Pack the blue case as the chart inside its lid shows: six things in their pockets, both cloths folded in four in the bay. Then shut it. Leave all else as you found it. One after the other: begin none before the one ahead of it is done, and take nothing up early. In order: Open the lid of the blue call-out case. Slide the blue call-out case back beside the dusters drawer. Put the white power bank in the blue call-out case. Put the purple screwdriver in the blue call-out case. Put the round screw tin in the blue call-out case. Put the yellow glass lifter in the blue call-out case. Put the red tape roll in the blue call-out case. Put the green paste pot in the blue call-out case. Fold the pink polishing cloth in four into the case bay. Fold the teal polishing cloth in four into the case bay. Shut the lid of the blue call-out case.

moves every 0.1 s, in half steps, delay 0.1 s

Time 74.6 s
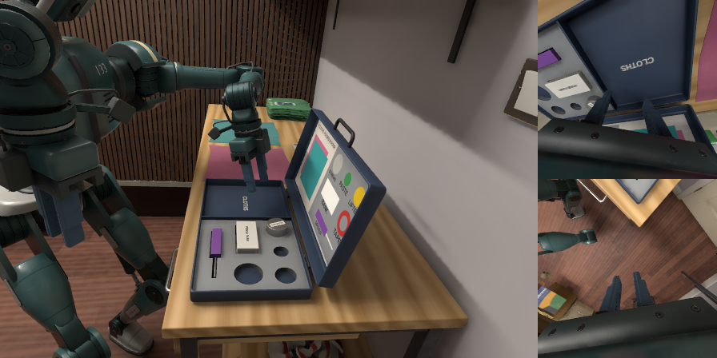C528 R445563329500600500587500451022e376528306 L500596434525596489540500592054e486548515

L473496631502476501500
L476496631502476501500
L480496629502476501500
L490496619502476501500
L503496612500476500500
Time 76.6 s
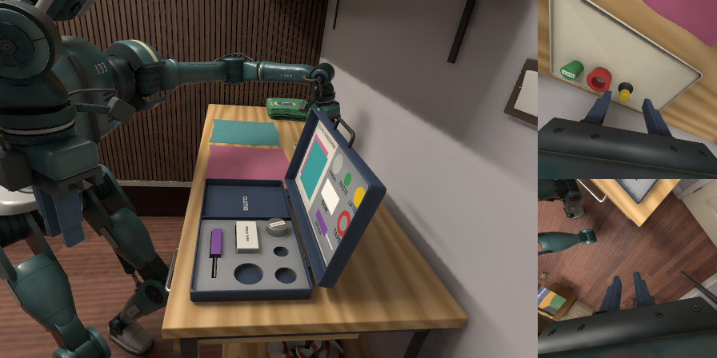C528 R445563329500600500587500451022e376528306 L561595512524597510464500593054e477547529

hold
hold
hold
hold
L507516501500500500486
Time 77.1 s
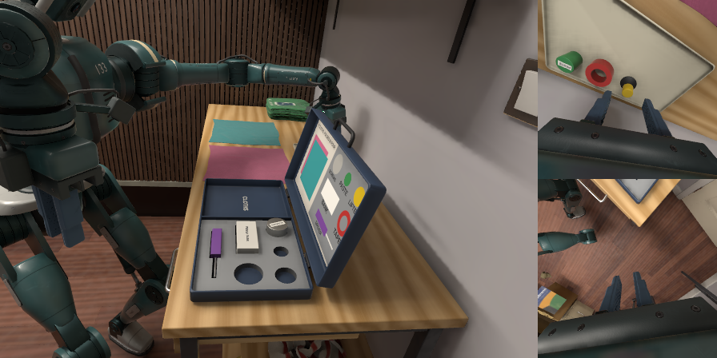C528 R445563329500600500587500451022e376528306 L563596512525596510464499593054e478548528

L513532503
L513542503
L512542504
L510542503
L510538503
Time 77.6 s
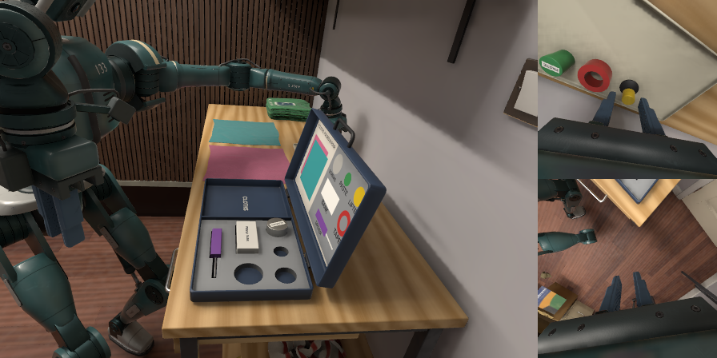C528 R445563329500600500587500451022e376528306 L566606513524596510464499593040e480551525

L506524502
hold
hold
L500500500500500500460
hold
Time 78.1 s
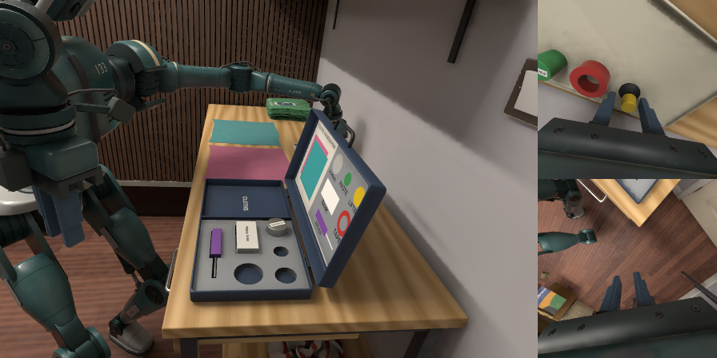C528 R445563329500600500587500451022e376528306 L567609513525596510464499593035e480552524

L500500500
hold
hold
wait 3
L500462500
L496428499
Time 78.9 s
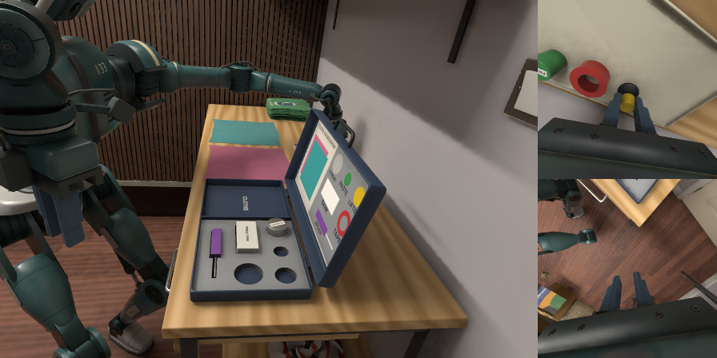C528 R445563329500600500587500451022e376528306 L567608513524596510464499593022e480551524

L475420493498502499500
L450444486500504500500
L418468478500508500500
L391486467500510500500
L375496465499512502500
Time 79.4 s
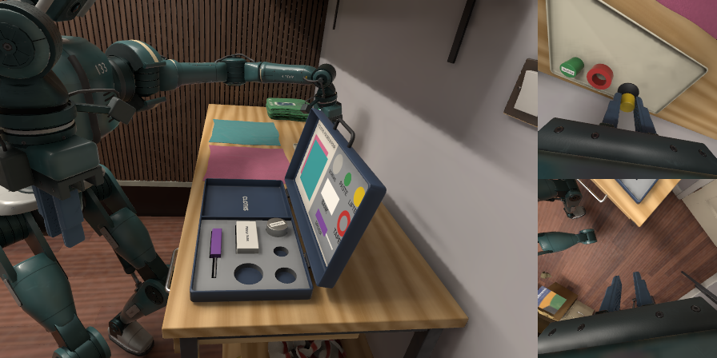C528 R445563329500600500587500451022e376528306 L557594510526596509467500595022e473547533

L370498461500512503500
L372498462500512503500
L372498462500512503500
L374498462499512502500
L378498457499512502500e448498528
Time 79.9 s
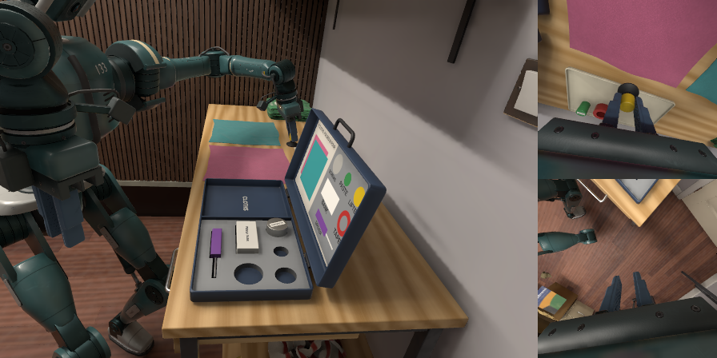C528 R445563329500600500587500451022e376528306 L521592500527596506478499598022e451545549

L392500450500512503500e469504516
L406500441500512503500
L425500431499512502500
L439502422499510502500
L458502411499510502500
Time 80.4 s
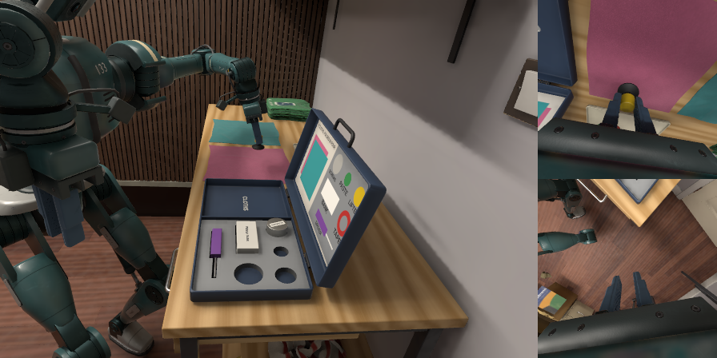C528 R445563329500600500587500451022e376528306 L497591485527596503489500599022e451545550

L473502402499510502500
L491500391499508502500
L506502385499508502500
L518502377499508502500e605506389
L526502373499508502500e591500381
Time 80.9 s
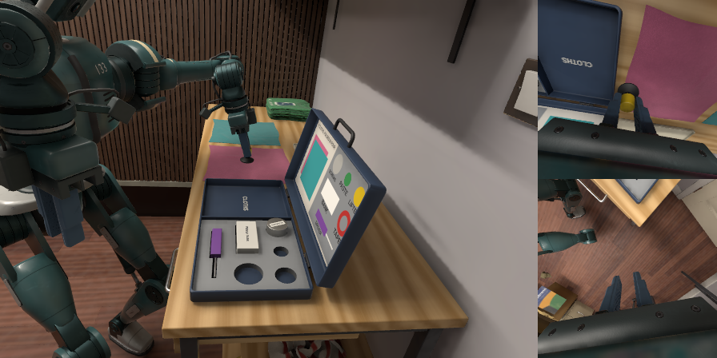C528 R445563329500600500587500451022e376528306 L494592457526596501497500600022e478547528

L529500370500508500500
L529502373498510499500
L529502370498510499500
L529502373497508500500
L530500371498508499500
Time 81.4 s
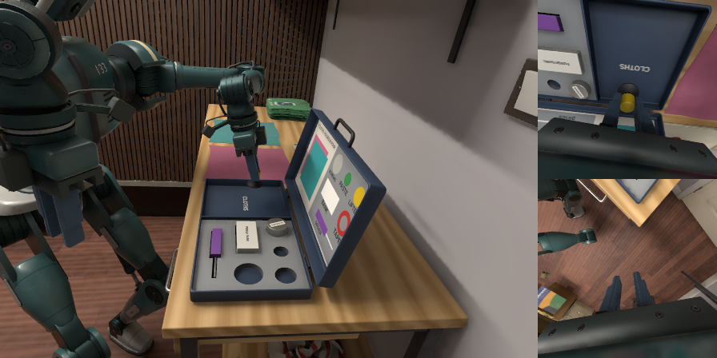C528 R445563329500600500587500451022e376528306 L501593424526597500504499600022e493548495

L530500371498510499500
L532502370498510499500
L533502371498510499500
L532502372498510499500
L530504381498508499500
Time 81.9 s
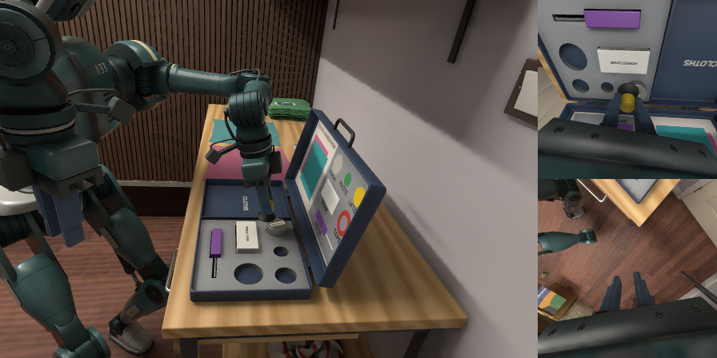C528 R445563329500600500587500451022e376528306 L509593390526597498512499599022e493547463

L529516398498506499500
L529528421498504499500
L530542442
L528548461
L520534480
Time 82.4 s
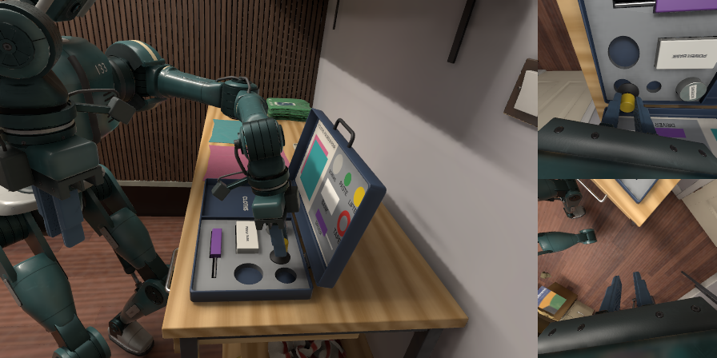C528 R445563329500600500587500451022e376528306 L516599368526597497515499599022e485550442

hold
L503502502
hold
hold
hold
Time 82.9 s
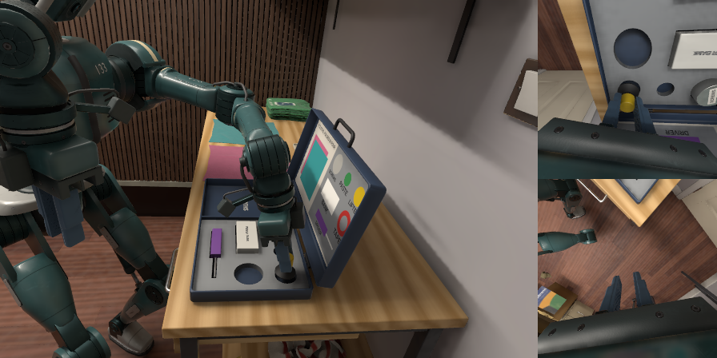C528 R445563329500600500587500451022e376528306 L518602366526596496516499599022e484550441

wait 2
L503500502
L503502502
L503508502
L502516501
L500524500
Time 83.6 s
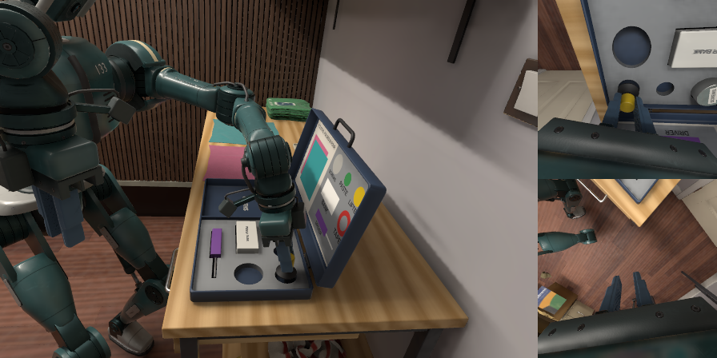C528 R445563329500600500587500451022e376528306 L518604367526596496516499599022e484551442

L500526500
L500516500
hold
hold
L500500500500500500510
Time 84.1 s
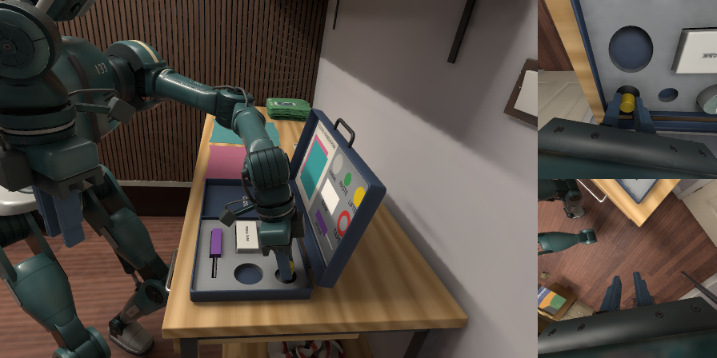C528 R445563329500600500587500451022e376528306 L518608367526596496516499599022e484553442

L500500500500500500508
hold
hold
L497496500
L486472502
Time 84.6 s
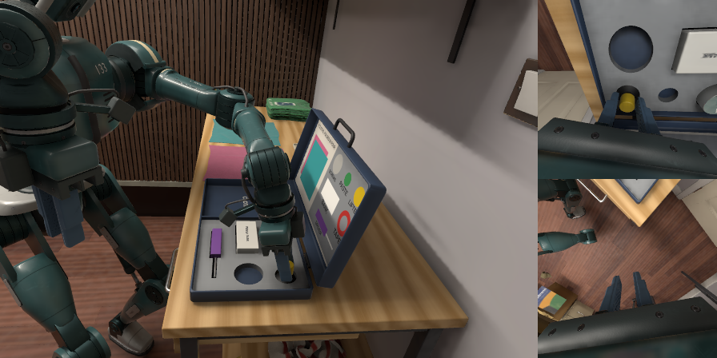C528 R445563329500600500587500451022e376528306 L518607367526596496516499599030e484553442

L474448510500500500540
L463446534500496500540
L456464562500492500540
L460480596500486500540
L470490622500482500540
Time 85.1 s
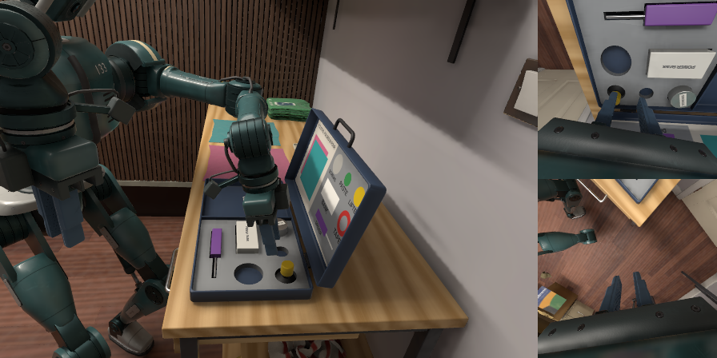C528 R445563329500600500587500451022e376528306 L509597379527596497510500599044e491548456

L477496632500482503540
L476498634500480503500
L475496635502480501500
L475496635502480501500
L474498633502480501500
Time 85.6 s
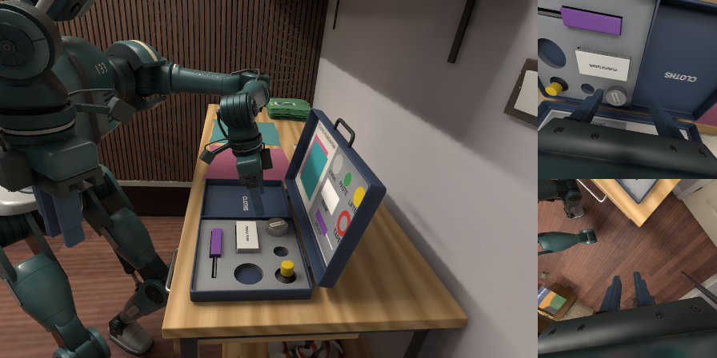C528 R445563329500600500587500451022e376528306 L503596410527596501495501600084e495549481

L476498631502480501500
L476498634502480501500
L476498634502480501500
L477498632502480501500
L484496627502480501500
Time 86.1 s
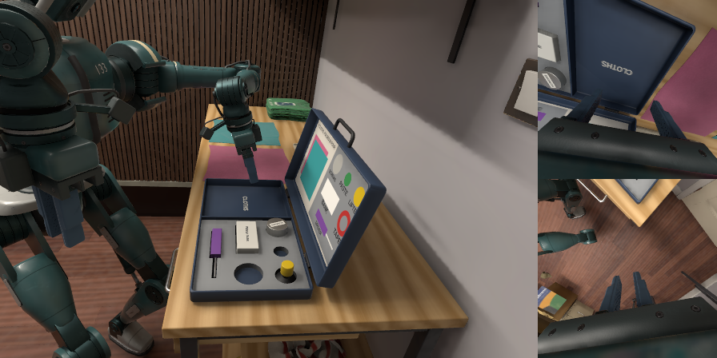C528 R445563329500600500587500451022e376528306 L495595448526596505476501597084e483548520

L494496620502480501500
L507496610502480501500
L526498597502480501500
L541498583502478501500
L558498571503476500500
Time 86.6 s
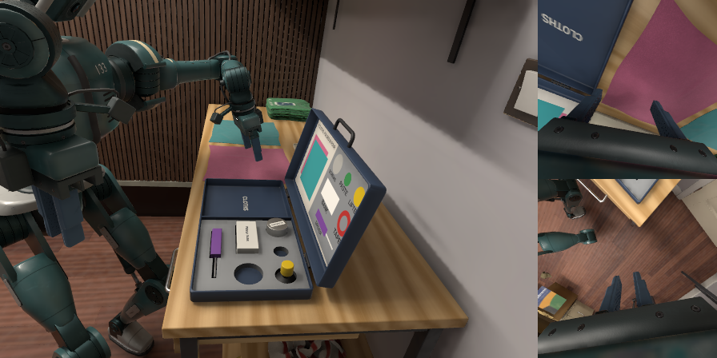C528 R445563329500600500587500451022e376528306 L499594475524597510459500591084e464547541

L573496560501476498500
L592498547500474500500
L607498536500474500500
L620500526500474500500
L628498519501474498500
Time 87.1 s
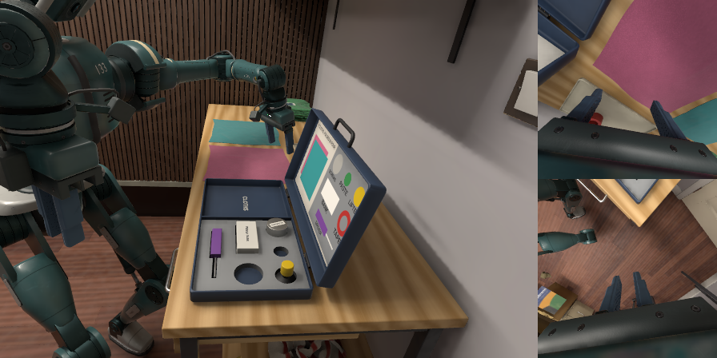C528 R445563329500600500587500451022e376528306 L524594487520597516439500579084e468547538

Re500500500 L630498516501474498500e561500439
L628500515501476498500
L623502515501478498500
L613508515500482500500
L596514514500488497500
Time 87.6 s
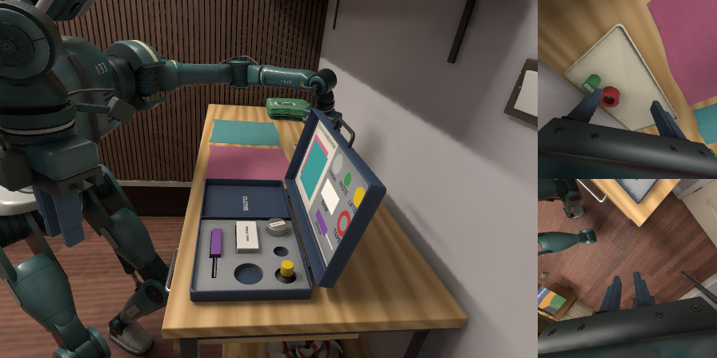C528 R445563329500600500587500451022e376528306 L553594491516597520425499566084e480548524

L574520513
L542516508
hold
L504500498
hold
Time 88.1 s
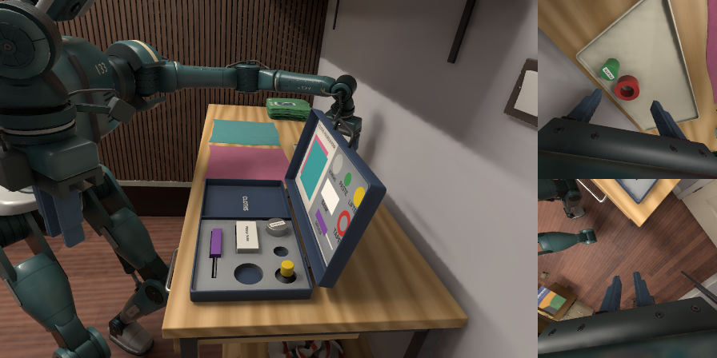C528 R445563329500600500587500451022e376528306 L566597494517596521422500563084e488548512

hold
hold
L505516504500508500485
L508532509500514500500
L510540513500512500500
L509540512500508500500
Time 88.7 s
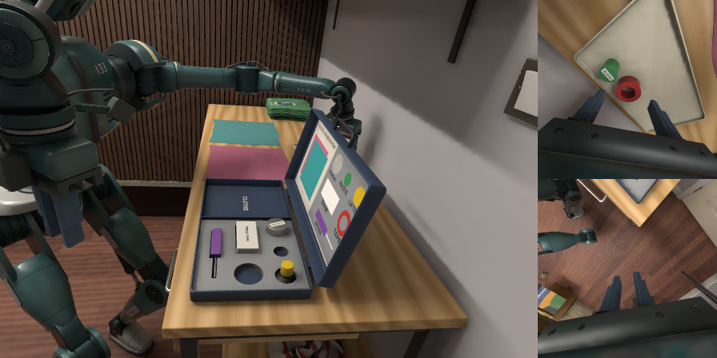C528 R445563329500600500587500451022e376528306 L567601495518596520426500568069e487550512

L507540508
L508538506500502500500
L505522504
L500508503
hold
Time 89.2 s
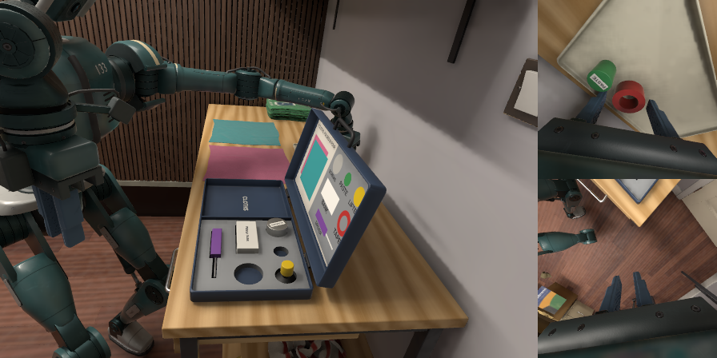C528 R445563329500600500587500451022e376528306 L569610497518596519428500570069e488553511

L500500500500500500460
L500500500500500500460
L500500500500500500460
L500500500500500500460
L500500500500500500460
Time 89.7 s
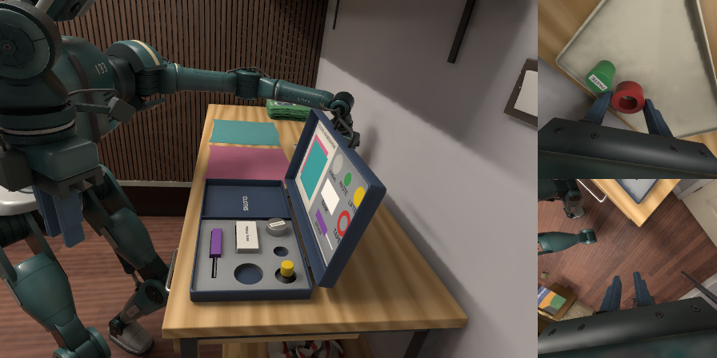C528 R445563329500600500587500451022e376528306 L569610497518596519428500570053e488553511

L500500500500500500490
L500500500500500500490
L500500500500500500490
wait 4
L500462500
L496428499
L475422496500504500500
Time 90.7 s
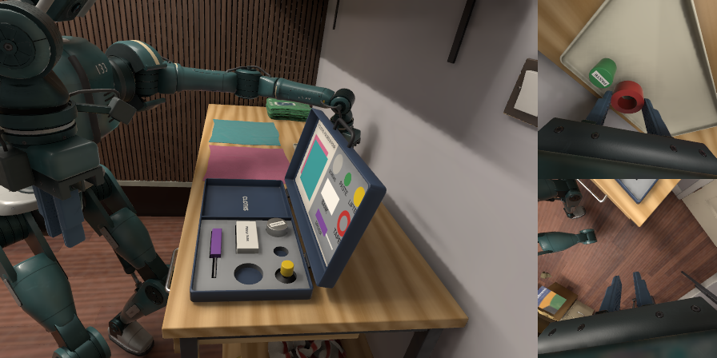C528 R445563329500600500587500451022e376528306 L568602497518596519428500570052e487550512

L449446490500508500500
L420470485500514500500
L395486481500518500500
L379496479499520502500
L373498477500520503500
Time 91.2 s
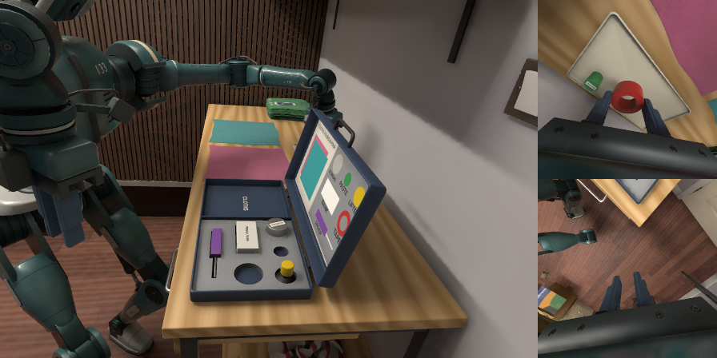C528 R445563329500600500587500451022e376528306 L547594493522596517438501578052e476548530

L372498475500522503500
L370496474500522503500
L370498474499522502500
L375500471499522502500
L387500462500522503500
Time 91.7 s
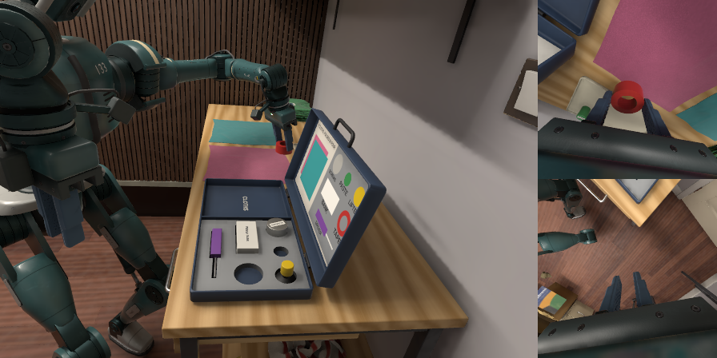C528 R445563329500600500587500451022e376528306 L514593486525596512455501589052e461546543

L400498452500520503500
L417500440500520503500
L430502430500520503500
L446502417499520502500e560504453
L462500406499518502500e575502434
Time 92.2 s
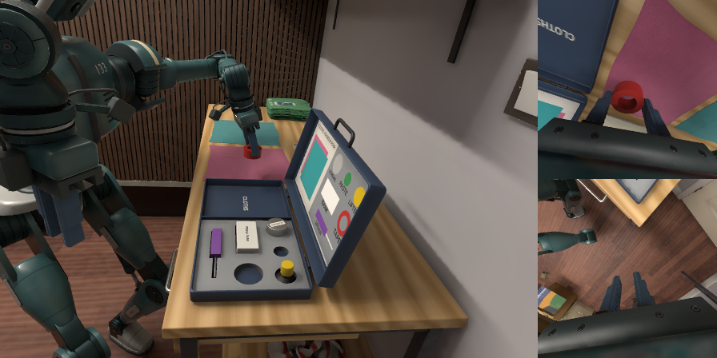C528 R445563329500600500587500451022e376528306 L493593469525596508471500596052e467547539

L477500393499518502500e585502414
L494502385500516500500
L504502378500516500500
L510502371499518502500
L513502367499518502500
